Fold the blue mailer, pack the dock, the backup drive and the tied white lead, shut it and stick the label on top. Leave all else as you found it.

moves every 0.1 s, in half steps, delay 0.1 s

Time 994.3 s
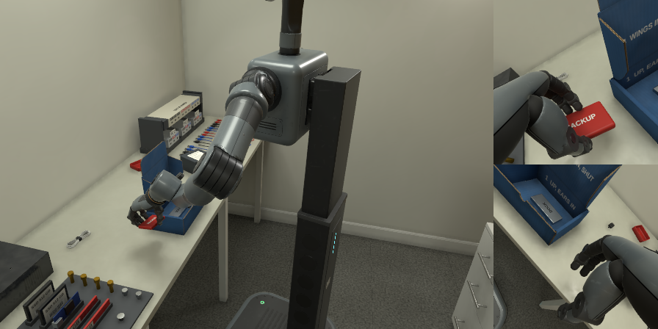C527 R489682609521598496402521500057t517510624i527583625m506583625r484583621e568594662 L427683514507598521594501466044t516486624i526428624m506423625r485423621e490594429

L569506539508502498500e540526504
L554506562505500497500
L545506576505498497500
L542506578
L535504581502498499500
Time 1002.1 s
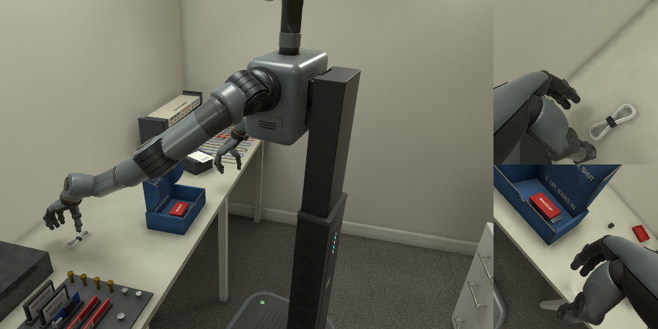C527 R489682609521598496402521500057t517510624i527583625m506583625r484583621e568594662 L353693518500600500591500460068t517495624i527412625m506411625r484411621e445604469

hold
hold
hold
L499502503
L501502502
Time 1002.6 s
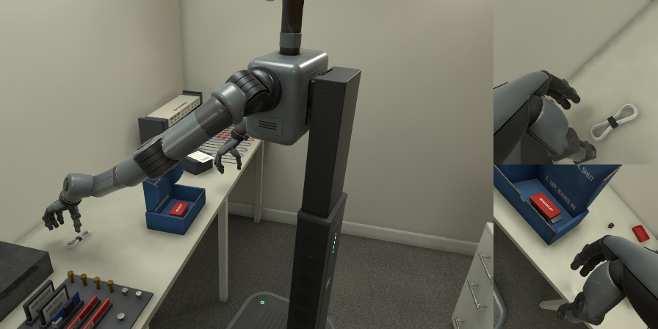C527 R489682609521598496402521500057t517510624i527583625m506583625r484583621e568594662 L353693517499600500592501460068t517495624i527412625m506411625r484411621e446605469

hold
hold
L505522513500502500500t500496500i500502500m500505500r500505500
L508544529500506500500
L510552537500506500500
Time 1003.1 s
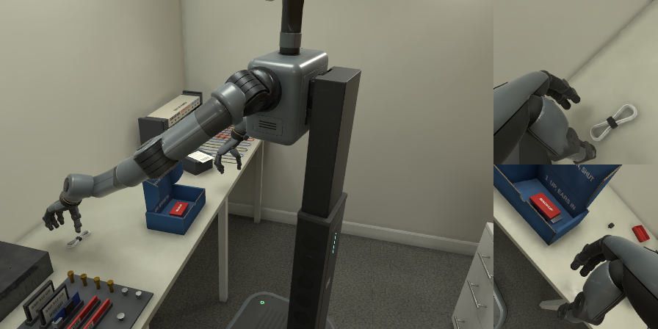C527 R489682609521598496402521500057t517510624i527583625m506583625r484583621e568594662 L353695518499600500591501459066t517495624i527412625m506412625r484412621e446606471

L510548533500504500500t500498500i500502500m500501500r500501500
L505542520t500498500i500499500m500501500
L503536505500502500500t500491500i500503500m500503500
L500534500t500501500i500498500m500500499
L499532498t500495500i500503500m500501500
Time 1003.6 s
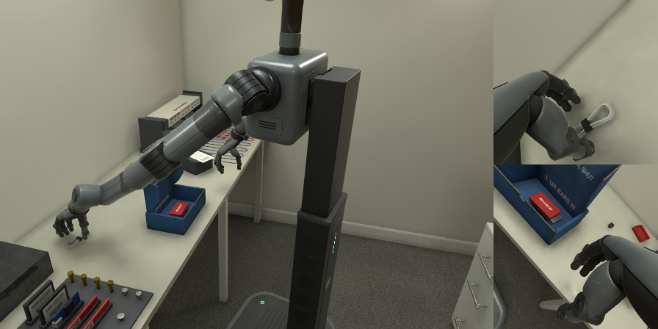C527 R489682609521598496402521500057t517510624i527583625m506583625r484583621e568594662 L355708525500600500590500456057t517489624i527414625m506416625r484415621e446612482

L500520500t500504500i500501500m500498500
hold
L500504500
Lt500503500
Lt500503500i500500499
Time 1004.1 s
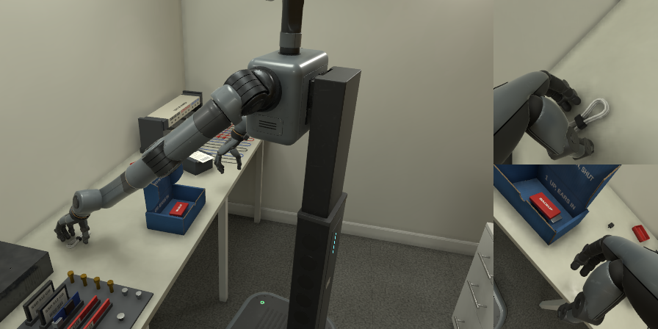C527 R489682609521598496402521500057t517510624i527583625m506583625r484583621e568594662 L355712525500600500590500456057t517489624i527416625m506416625r484415621e445613488

Lt500499500i500501499m500503500r500503500
L502502499t500496500i500504500m500505500r500505500
Li499505500
L501500497t500496500i500505500m500505500r500505500
Lt500496500i500505500m500505500r500505500
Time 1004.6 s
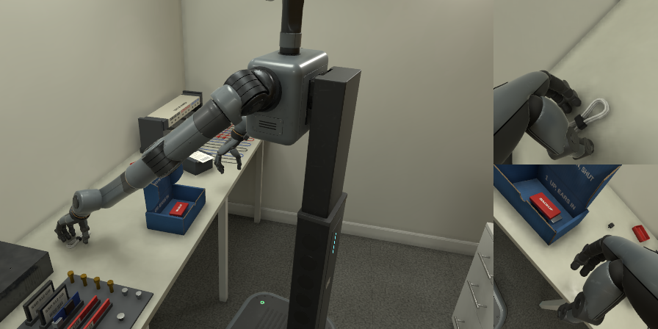C527 R489682609521598496402521500057t517510624i527583625m506583625r484583621e568594662 L355712525500600500590500456052t517488624i527420625m506420625r484420621e446613488

Lt500496500i500505500m500505500r500505500
Lt500496500i500505500m500505500r500505500
Lt500496500i500505500m500505500r500505500
Lt500495500i500505500m500505500r500505500
Lt500495500i500505500m500505500r500505500
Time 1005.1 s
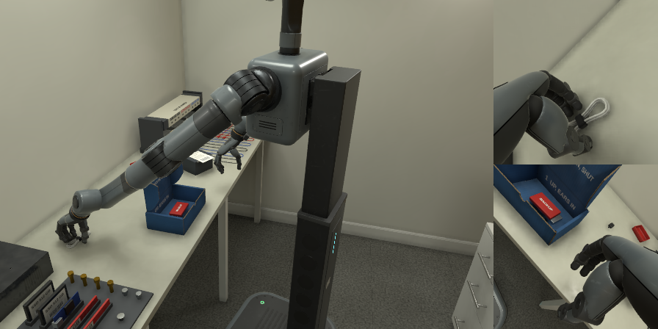C527 R489682609521598496402521500057t517510624i527583625m506583625r484583621e568594662 L355712525500600500590500456039t517484624i526428625m506428625r485428621e446613487

Lt500495500i500505500m500505500r500505500
Lt500494500i500505500m500505500r500505500
Lt500494500i500505500m500505500r500505500
Lt500494500i500505500m500505500r500505500
Lt500494500i500505500m500505500r500505500
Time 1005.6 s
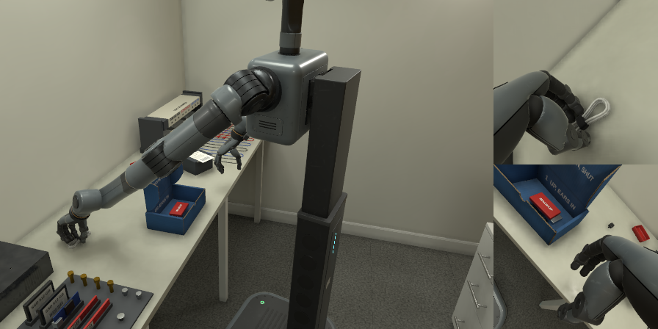C527 R489682609521598496402521500057t517510624i527583625m506583625r484583621e568594662 L355712525500600500590500456025t517477624i525435625m506436625r486436621e446613487

Lt500493500i500505500m500505500r500505500
Lt500498499i500501500m500505500r500503500
Lt500493498i500503499m500501499
L500498500t501485496i499507497m500502498r500503499
L501466502t502477494i499510497m500504498r500503499
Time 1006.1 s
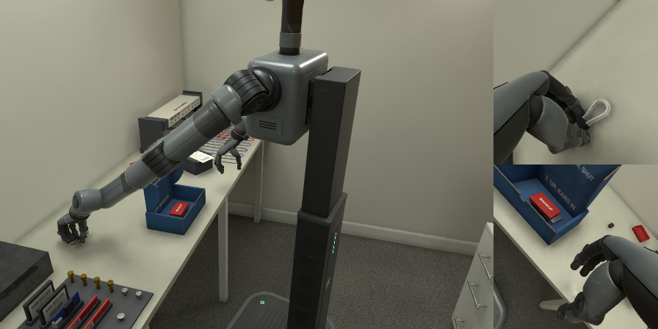C527 R489682609521598496402521500057t517510624i527583625m506583625r484583621e568594662 L355712525500600500590500456020t517475624i525439625m506440625r486440622e446613487

L500430500t502477493i499511496r500504499
L501410497m500505498
L502408499t501479494m500506497r500505498
L500410500e492450445
L500418500
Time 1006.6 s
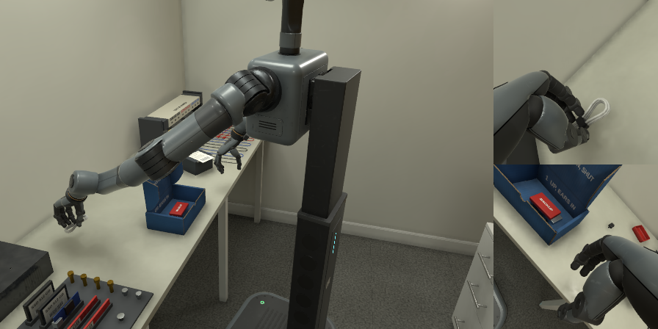C527 R489682609521598496402521500057t517510624i527583625m506583625r484583621e568594662 L355692525499600500590501456018t517473624i525439625m506440624r486439622e446607472

L501450502
hold
hold
L500500500
L506500499
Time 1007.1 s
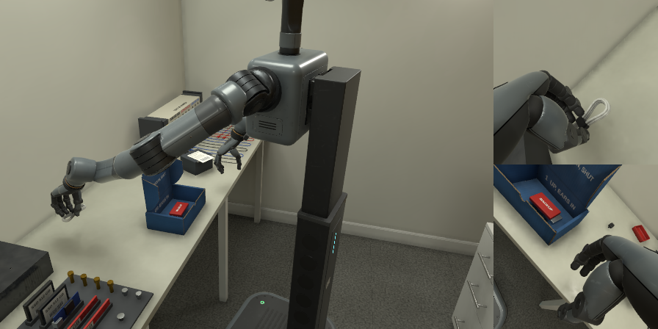C527 R489682609521598496402521500057t517510624i527583625m506583625r484583621e568594662 L355683525500600500590500456018t517474624i525439625m506440624r486440621e445600466

L540502491499494498500
L579504484499488498500
L599502479500486500500
L602500480502486499500
L600502481502486499500
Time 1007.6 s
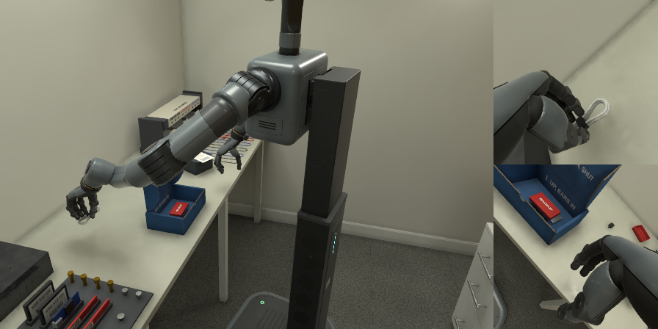C527 R489682609521598496402521500057t517510624i527583625m506583625r484583621e568594662 L372684522500600500593500464018t517474624i525439625m506440624r486440621e452601455

L598504481500486500500
L598506481499488498500e549492455
L599506483499492498500e546486459
L600504485500498500500e544484462
L601504487500504500500
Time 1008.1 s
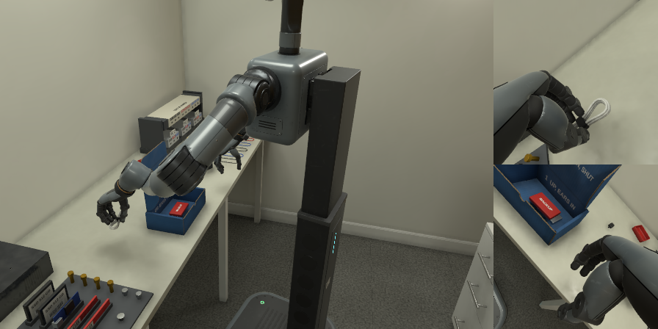C527 R489682609521598496402521500057t517510624i527583625m506583625r484583621e568594662 L398684517500600500596500473018t517474624i525439625m506440624r486440621e467600442

L599506488499508498500
L597506489501508497500
L597504498501510497500
L598504508499512498500
L594504522500510500500e531506491
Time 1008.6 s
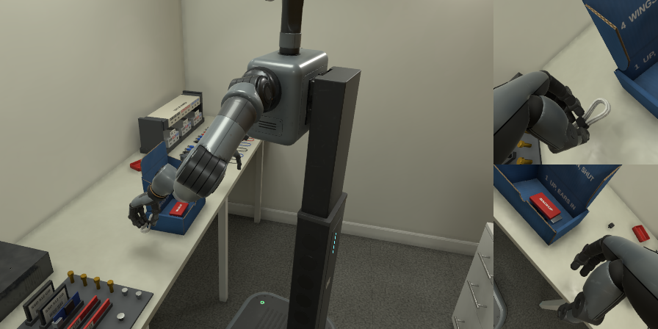C527 R489682609521598496402521500057t517510624i527583625m506583625r484583621e568594662 L425685515500600500594500466018t517474624i525439625m506440624r486440621e479595433

L586504537500508500500
L567506558500506500500
L552506577
L543504588499498498500e504580547
L536504594499496498500e501584560
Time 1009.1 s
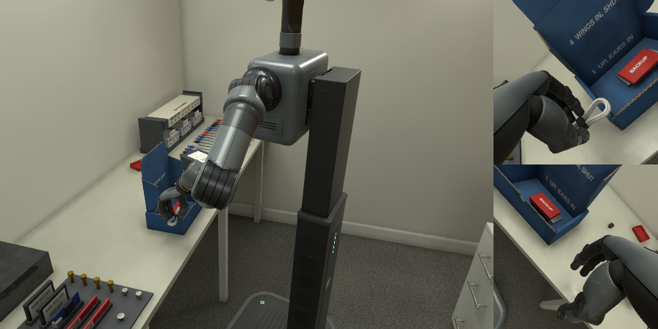C527 R489682609521598496402521500057t517510624i527583625m506583625r484583621e568594662 L444686529500600500592500462018t517474624i525439625m506440624r486440621e486605435

L527504596500492500500e500586572
L516504597502488499500e500584583
L500504597502486499500e493574593
L484504596500486500500
L463504591500490500500
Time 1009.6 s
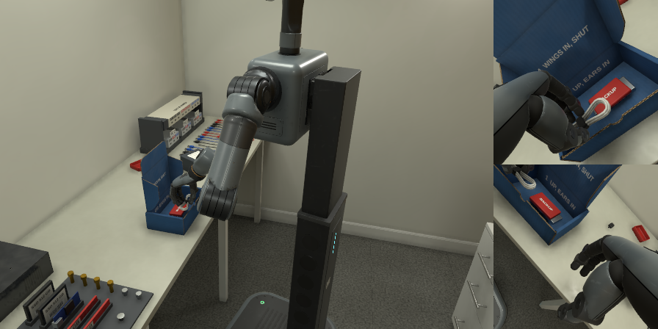C527 R489682609521598496402521500057t517510624i527583625m506583625r484583621e568594662 L448688555500600500596500471018t517474624i525439625m506440624r486440621e486627455

L453504580
L467502546
L489500514
hold
hold
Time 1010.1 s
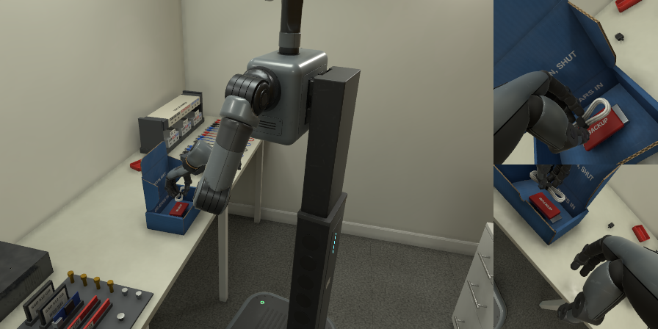C527 R489682609521598496402521500057t517510624i527583625m506583625r484583621e568594662 L441688569500600500597500474018t517474624i525439625m506440624r486440621e481634473

hold
L500500500500498500500
L490520503
L479556506500500500500e489502514
L479566506e488502517
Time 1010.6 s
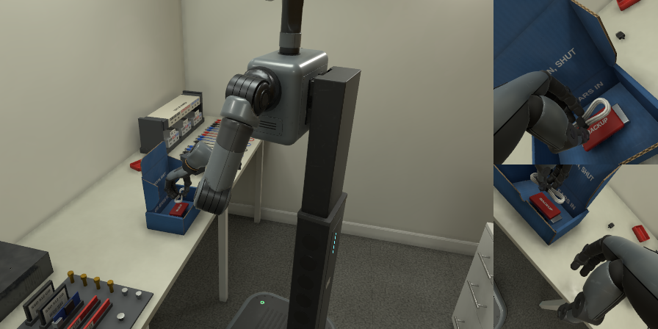C527 R489682609521598496402521500057t517510624i527583625m506583625r484583621e568594662 L440691569500600500597500475018t517474624i525439625m506440624r486440621e481635473

L487544505
L496524502
L502518499
L502518499
L502518499
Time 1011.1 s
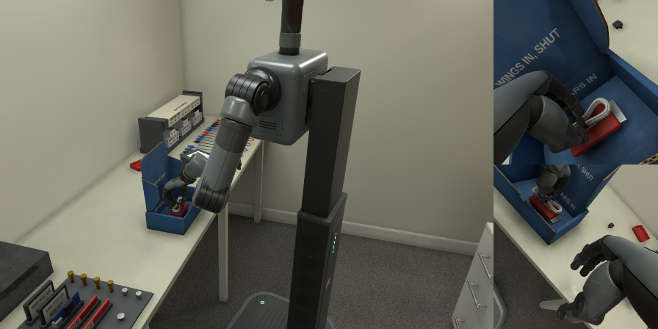C527 R489682609521598496402521500057t517510624i527583625m506583625r484583621e568594662 L438702570500600500597500475018t517474624i525439625m506440624r486440621e480635476

L500514500
hold
Lt500479494m500505499r500505498
hold
hold
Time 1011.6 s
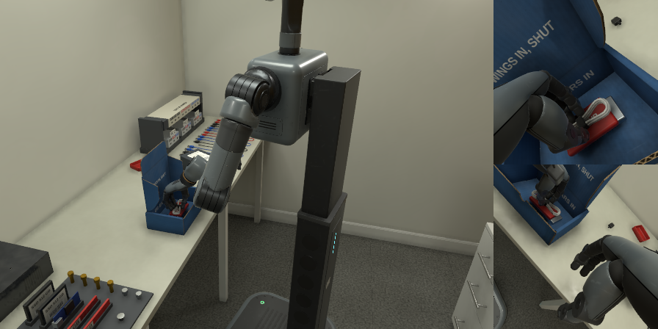C527 R489682609521598496402521500057t517510624i527583625m506583625r484583621e568594662 L438704570500600500597500475018t517474624i525439625m506440625r486440621e481636477

hold
L500504500
L500508500
hold
hold
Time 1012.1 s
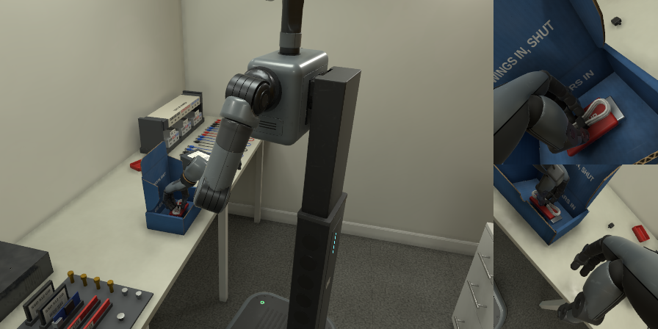C527 R489682609520598496402521500057t517510624i527583625m506583625r484583621e568594662 L438704570500600500597500475018t517474624i525439624m506440625r486440621e481636477

hold
Lt500484496i499508498m500504498r500503499
L499504498t500494499i500503499m500501499r500501500
L499502498t500501500i500499500m500499500r500499500
L502500499t500501500i500499500m500499500r500499500
L502500499t500501500i500498500m500498500r500498500
L502492499t500502500i500498500m500497500r500497500
L504460495t500505500i501493500m500493500r499493500
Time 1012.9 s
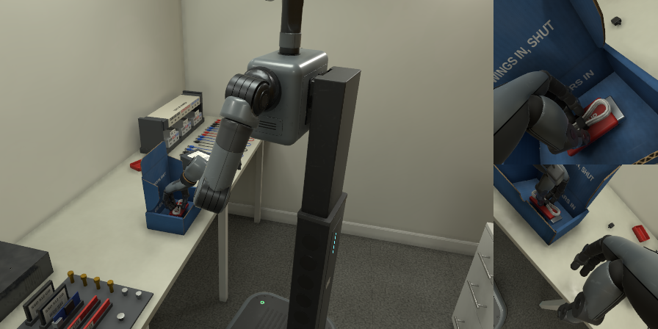C527 R489682609521598496402521500057t517510624i527583625m506583625r484583621e568594662 L438704570500600500597500475022t517476624i525437625m506438625r486437621e481636477

L506430495t500509499i501488500m500487500r499490500e495490480
L505446497t500510499i501486500m500485500r499489500
Lt500505500r499489500
L500500500m500495500
hold
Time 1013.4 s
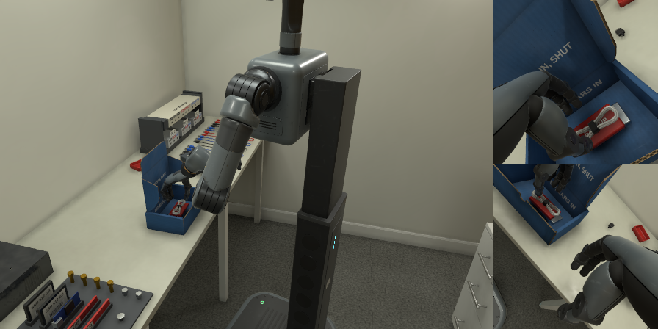C527 R489682609521598496402521500057t517510624i527583625m506583625r484583621e568594662 L439694569500600500597500475048t517486624i526422625m506421625r485423621e480634474

Rt500504500i500497500m500497500r500497500 L503496496
Rt500506500i500495500m500495500r500495500 L523482479502500499500
R495496498501502502500t500506500m500495500 L542470459506500499500
R465484493504506512500t500505500i500495500m500495500r500495500 L545472434513500498500
R432470485504510521500t500499500i500499500m500499500r500496500 L534482417518500495500e532454400
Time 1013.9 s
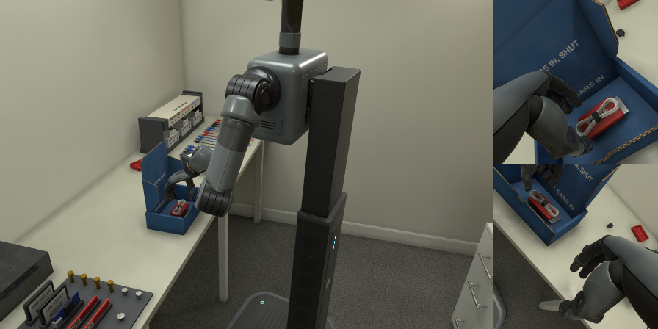C527 R488682609519598496402519502047t517515624i526578625m506579625r485579621e568594662 L444689563501600504597500475049t517486624i526421625m506421625r485421621e483633468

R416462480506514526500t501509499i500494499m500497499 L516494409521496494500e531438394
R415460478507516528500t500501500i500498500m500498500 L498500404526494494500e533426398
R424460474506516530500t500506500i500496500m500497500 L481500409529492492500e532422412
R433458469507516532500t500498500i500501500m500499500 L467500418529488490500e525430434
R447456466507518532500i500501500 L447500444527486486500e502448461
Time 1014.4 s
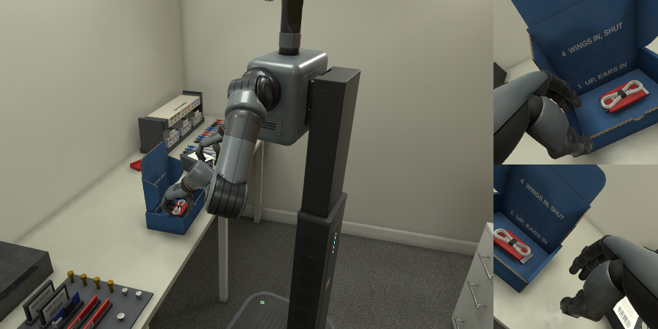C527 R466671603494600501401494515037t517521624i526573625m506575624r485575621e561605658 L445688540506596527598500479049t517486624i526421625m506421625r485421621e492616441

R459456467507518532500 L434500468526488485500e480468483
R456452466506512529500 L451500487517492489500
R448446464506506524500 L480500497
R446436460507502523500e448524477
R451432457507500523500e446518478
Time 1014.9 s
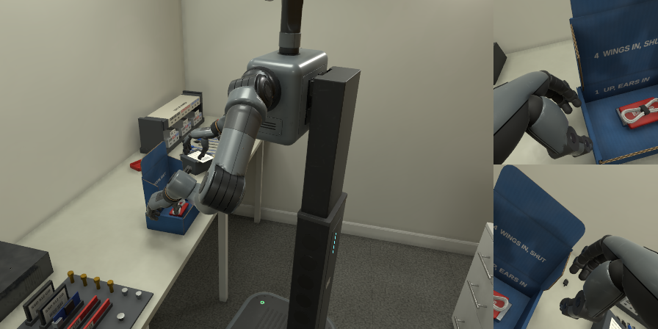C527 R451657594469595509409467525040t517518623i526575625m506575624r485575621e553618649 L434688534512590541599493486049t517486624i526421625m506421625r485420621e490608436

R454428458506500524500e448514477
R451430457506500524500
R439446459505500520500
R424464460505500515500
R416474462503498514500e425500462
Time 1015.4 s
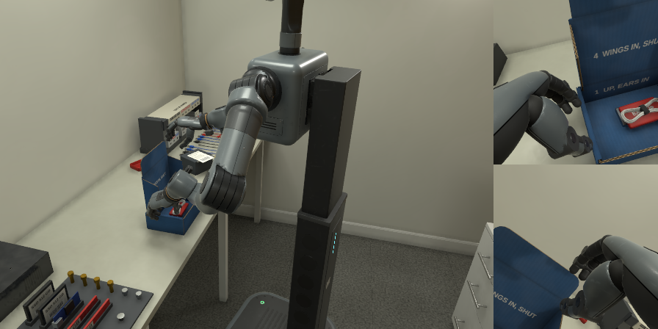C527 R436640583450586514417448523040t517518623i526575625m506575624r485575621e538622642 L435688534512590541599494486049t517486624i526421625m506421625r485420621e490608436

R419478465502498513500
R451486478502500508500
R483496493
hold
hold
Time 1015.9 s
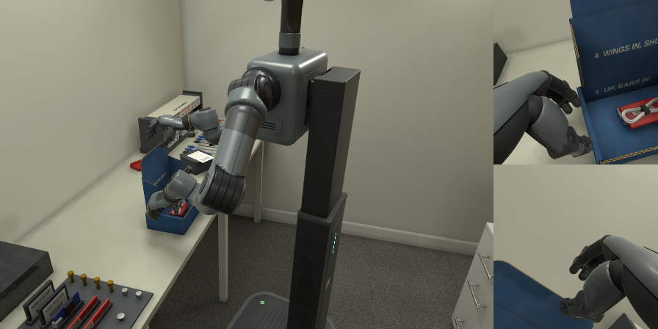C527 R422637577444582515421442521040t517518623i526575625m506575624r485575621e524622634 L435688534512590541599494486049t517486624i526421625m506421625r485420621e490608436

R503500501
hold
R497510499t500505500i500495500m500496500r500495500 L499504503
R496524500 L501512511
R496536502i500495500m500496500r500495500 L502520513
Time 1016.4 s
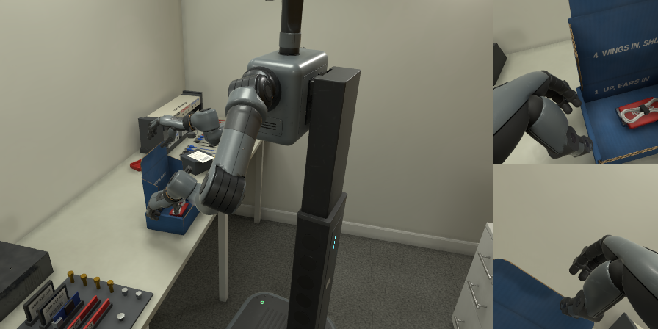C527 R422638577444582515421442521035t517521623i526572625m506573624r485573621e525622634 L435688534512590541599494486049t517486624i526421625m506421625r485420621e490609436

R496540505t500504500i500495500m500496500r500495500 L502524508
R495540503500498500500i500495500m500496500r500495500 L501528502
R494540501t500503500i500495500m500496500r500495500e502500499 L501528497
R496530502t500503500i500495500m500496500r500495500e498498501 L501522497
Rt500504500i500495500m500496500r500495500 L503518496
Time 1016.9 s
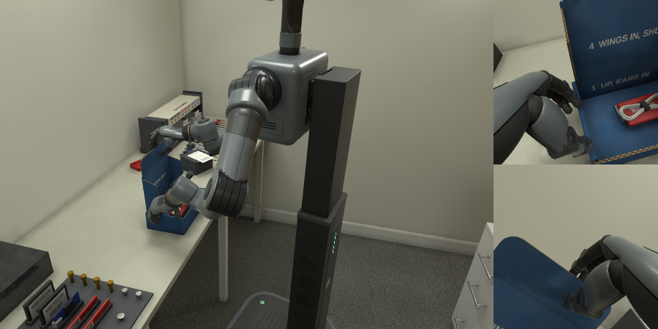C527 R420648577444582515421442521023t517526623i525565625m506566624r486565621e526624633 L435694536511590542599495486048t517486624i526422624m506421625r485420621e492614439

R498504501499500498500i500495500m500496500r500495500
Rt500504500i500495500m500496500r500495500
Rt500504500i500495500m500496500r500495500
Rt499504500i499495500m500496500r500495500
Rt499504500i499494500m500496500r500495500 Lt498499500i500499501
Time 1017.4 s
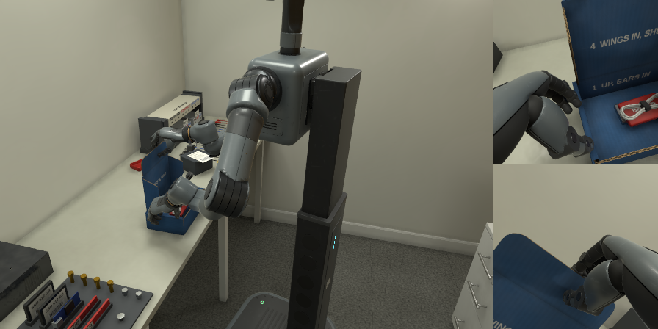C527 R420649577444582515421443521011t517531623i524557625m506560624r487557621e526624633 L435694536511590542599495486049t518486624i526422624m506421625r485420621e492614439

Rt499500500i500499500m500496500r500495500 Lt498499499
R495504503502500508500m500496500
R491506505505500520500m500496500r500499500 Li500498501
R491506505508500529500m500495500 Lt499499500
R491508505508500534500t501509498i499493498m500500499r500498499 Lt499499500i500498500
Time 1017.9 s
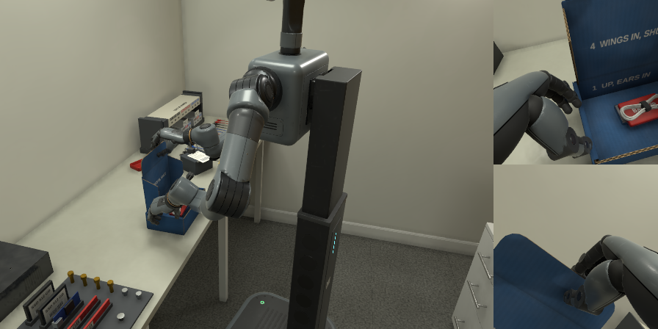C527 R420649577437576517427435519008t516531624i524557625m506554624r487554622e526624633 L435694536510590542599496486048t516486623i526422625m506421625r485420621e493614439

R495510503508500534500t502517495i499488496m500499498r500496498
R501510502507500532500t503523492i499484494m500497497r500495498 Li500498500
R507512501508500534500
R509512500508500534500m500497499e491502491
R514516497507500528500i499487495 Lt500500501
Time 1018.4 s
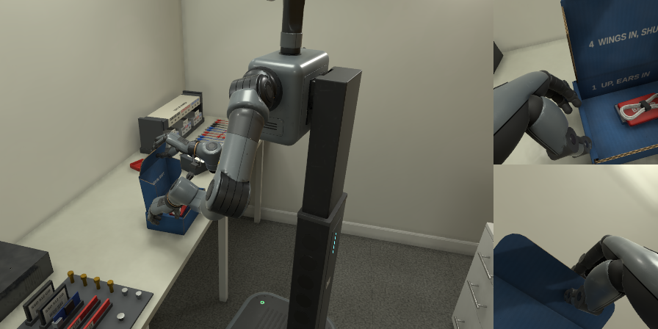C527 R420650577417552522450415513005t517532623i524555625m506553623r487553621e527626631 L435694536510590542599495486047t516485623i526421624m506421625r485420621e493614439

R521522496504500516500
R525530496502500508500
R522536495
R517540498t502515495m500496498r500494497 Lt500501500
R511548499
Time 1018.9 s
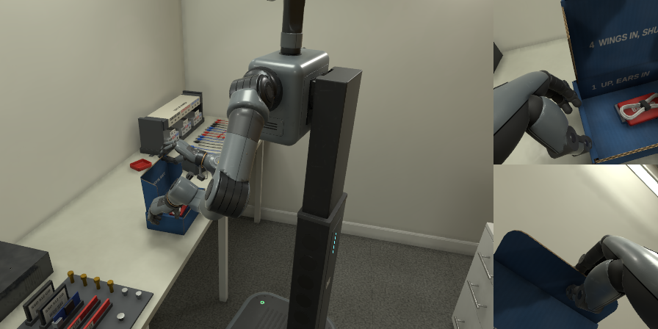C527 R427655576412542523460409511000t517539621i524553624m506554624r487554622e528627629 L435694536511590542599495486047t516484624i526421625m506421625r485420621e492614439

R504544500 Lt500502500
R499528503
hold
hold
R501520502t502511497i499492497m500496499r500497499 Lt501502501
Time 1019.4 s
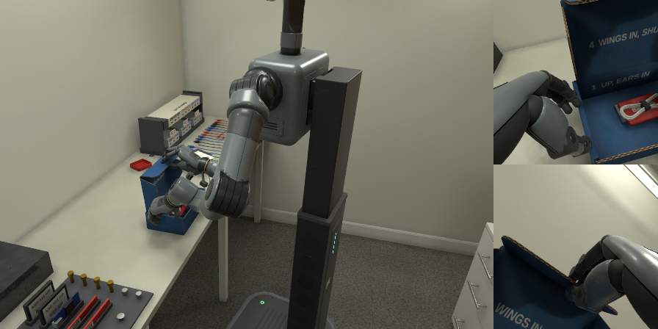C527 R428660575412541523460409510000t517537622i524553624m506553623r487552621e529629627 L435694536511590542599495486047t516485624i526421625m506421625r485420621e492614439

R503530501t500504499i500497499m500499500r500499500
R504536500499500494500t500499500i500501500m500500499r500501500 Lt501503500
R504540500498500492500m500499499r500500499
R504540500498500492500t500500499i500498498m500498498r500499499
R504538500t500501499i500498498m500496498r500499498 Lt500503500i500499501
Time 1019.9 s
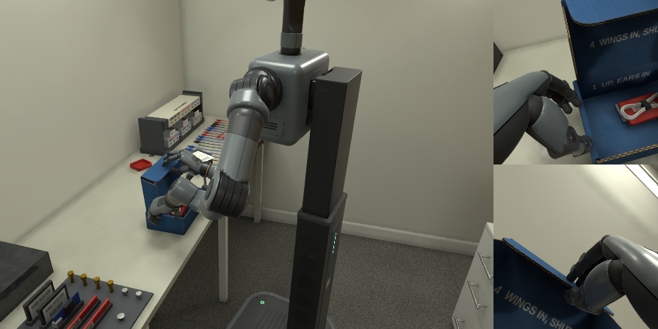C527 R430664575412541523460409510012t516532624i525559626m506562626r486558622e530630626 L435694535511590542599495486048t517485624i527421625m506421625r485420621e492614439

R504540500496500493500t500499499i500502498m500499498r500504499
R503540501495500491500t501493499i501509498m500504497r499510498
R495536503496500488500t501486499i501514498m500508497r499516499
R485528505497500490500t501482500i502522498m500514498r498517500 Li500499500
R483528506497500490500t500489501i502518499m500514499r499513500 L504516503
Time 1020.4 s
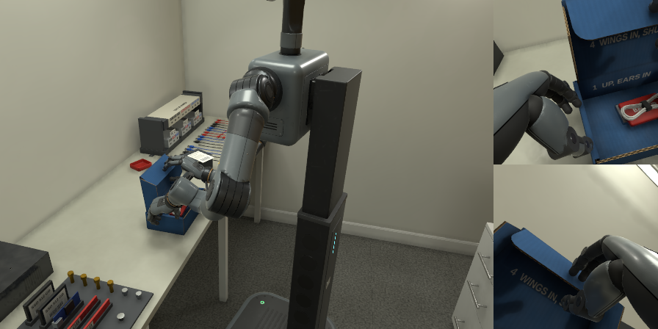C527 R431672574414546523456411511038t517519623i526573624m506575624r485572621e531632623 L435694535510590542599495486049t517486624i526421625m506421625r485420621e493614439

R483526506497500490500t500496501i501506501m500508499 Lt499501500
R489518505i500498502
R495504503497500495500i499495501m500499500
R513470498495500482500i499494501m500497501e516490532
R529436494493500468500i499494500m500495501e533486553
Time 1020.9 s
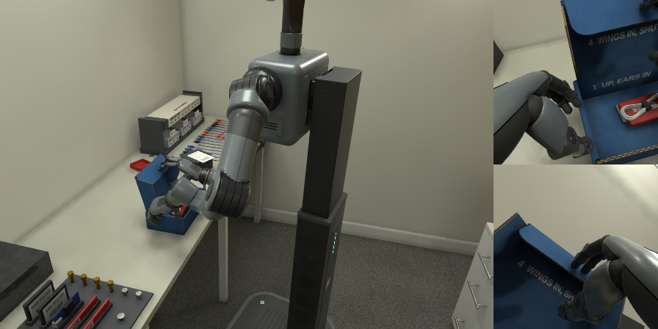C527 R430674575417551522451414513057t517512624i527585624m506587623r484582621e530632622 L434694535510590542599495486049t517486623i526421625m506421625r485420621e493614439

R525424496490500463500i500495500m500495501e535488547
R512430501490500463500e523490531
R500444500493492463500 Lt499500501
R497456499494484465500i500501500
R496462497494480470500i500502500
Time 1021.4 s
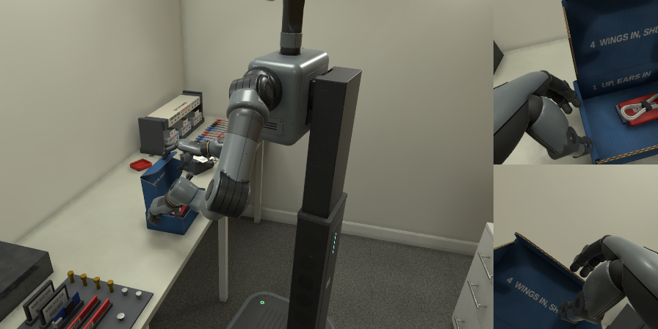C527 R435657573438578514424437516051t517512624i526579625m506581624r484582621e537628633 L434694535511590542599495486049t517486624i526421625m506421625r485420621e493614439

R495466498494480470500e483470533 Lt499500500
R487468502496486466500e468468525
R482470505497492463500e457470513
R479474502496496462500e448472504 Lt499500500
R477478503496500462500
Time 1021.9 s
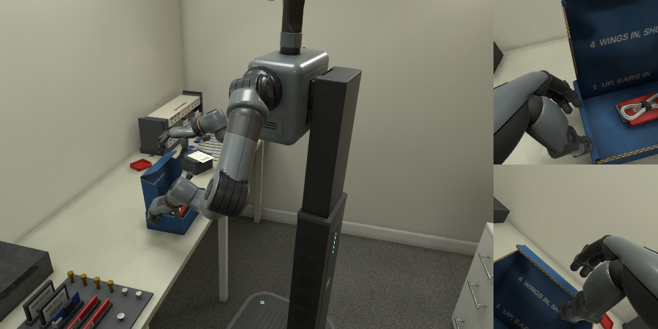C527 R434649573464593503407464508052t517512624i527580625m506581624r484582621e531621640 L434694535511590542599495486049t517486624i526421625m506421625r485420621e492614439

R474486506496500462500
R474496506495500460500 Lt499499500
R474506506497500459500 Lt499499499
R474512506498500461500
R472516507496500462500
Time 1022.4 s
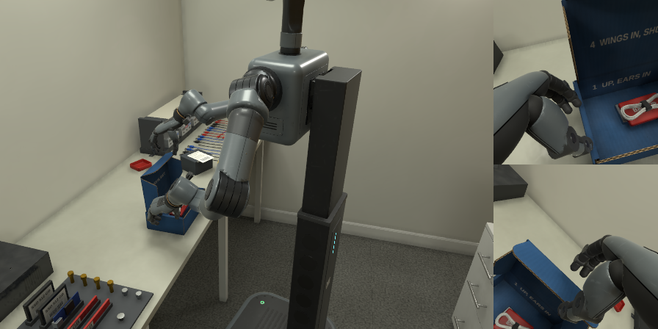C527 R429647574500600500400500508052t517512624i527581625m506581624r484582621e517614637 L435694535511590542599495486049t517486624i526421625m506421625r485420621e492614439

R474516506495500464500
R482510505498500479500
Lt499498500
hold
R499500503500500500500
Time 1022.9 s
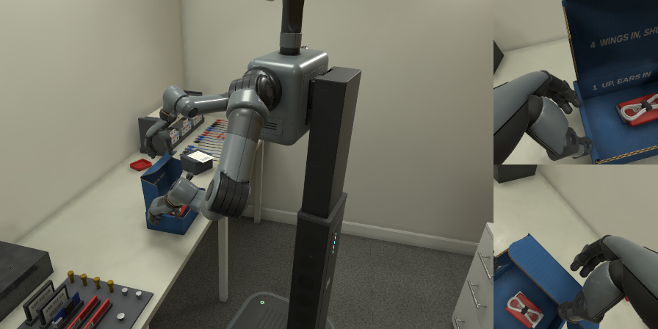C527 R425649574520598499402520508052t517512624i527581625m506581624r484582621e508610632 L434694535510590542599495486049t517486623i526421625m506421625r485420621e493614439

hold
R496502502 Lt500498501
hold
hold
hold
R496504505
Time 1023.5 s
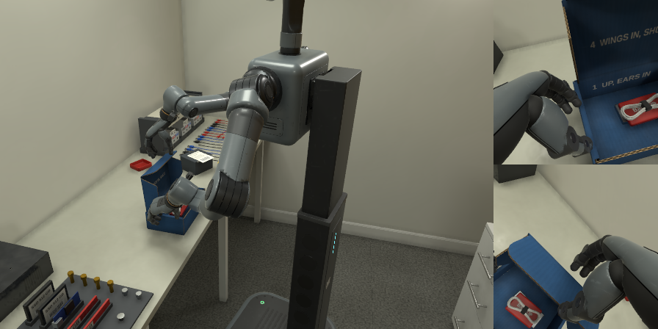C527 R425649574520598499402520508052t517512624i527581625m506581624r484582621e508610632 L435694535511590542599495486048t517486624i526421625m506421625r485420621e492614439

hold
hold
hold
R491522505499500494500
R485542510499500489500 Li500500501
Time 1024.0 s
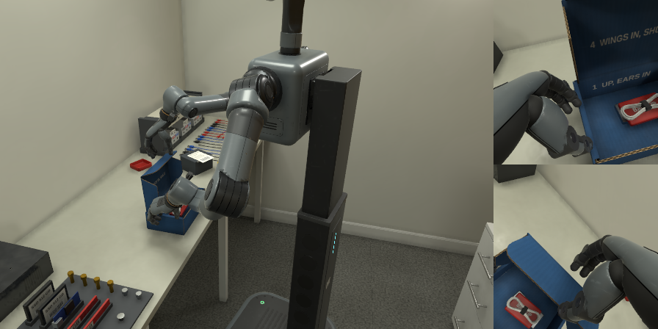C527 R425650575521598499402521508052t517512624i527581625m506581624r484582621e508610632 L435694535511590542599495486048t517485624i526421625m506421625r485420621e492614439

R480550510498500487500e489498488 Lt500499500
R485550510498500492500e493500490 Lt500499499
R513544503501500506500
R542538494503500519500r500498500 Li500499500
R556532492503500528500t500511499i500494500m500498500r501494500
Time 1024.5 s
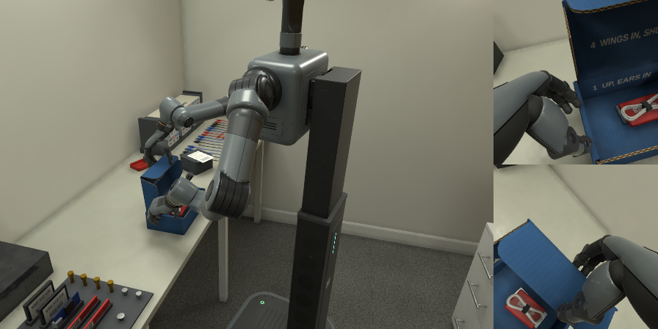C527 R425662576524597498403524508056t518509624i527582625m506581624r484582621e508611630 L434694535510590542599496486047t517485623i526422625m506421625r485420621e493614440

R555532490501500533500t500518498i499490499m500495500
R551536490501500533500t500519497i499488499 Lt500501501i500499500
R548542489503500532500t500512498m500495499
R548550489503500532500t500502500i500494500m500497500r501494500 Lt500502501
R547556492502500530500t500498501i500497500 Lt500503500
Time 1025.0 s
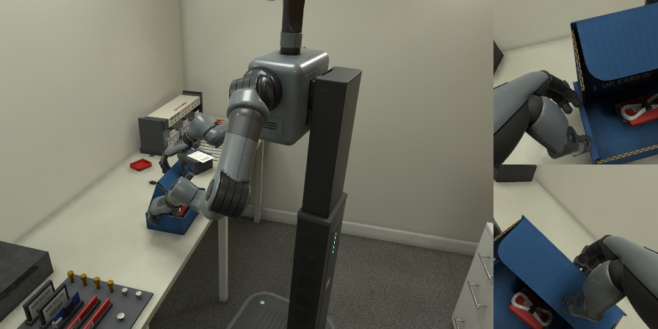C527 R438670573494600501401494509036t517523622i526575624m506575624r485576621e526621636 L434694535511590542599495486046t517484623i526421625m506421625r485420621e493614440

R541556493502500530500e564526499 Lt500503500i500499500
R533552494502500530500t500499500i500499500e556522496
R519534497501498520500t500499500m500501500 Lt500504500
R507516501i500501500
Rt499500500
